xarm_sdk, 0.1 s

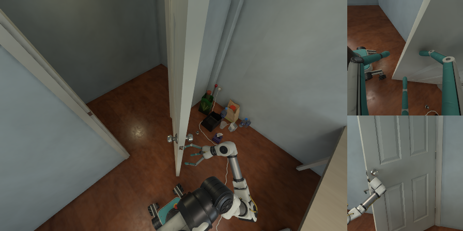R 308 -289 827, 46 57 -68, 70 -71 -13, 100, tips 0 -57 199, 49 25 200, -50 28 200. Base. Head -33 56. Camera 115 -48 1792, 47 -30 -83, -55 -84 0
arm.set_servo_cartesian([308.3, -289.1, 827.0, -169.6, -46.1, 36.9])
arm.set_gripper_position(485)
arm.move_thumb(0.0, -57.2, 199.4)
arm.move_index(48.5, 24.8, 199.8)
arm.move_middle(-49.9, 28.3, 199.8)
base.move(0.0, 0.0, 0.0)
head.move(-33.4, 56.1)

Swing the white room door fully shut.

arm.set_servo_cartesian([367.7, -246.9, 826.0, -173.0, -46.7, 43.7])
arm.set_gripper_position(498)
arm.move_thumb(0.0, -57.0, 199.7)
arm.move_index(51.6, 26.5, 199.8)
arm.move_middle(-50.2, 28.4, 199.8)
base.move(0.1, 0.0, 0.0)
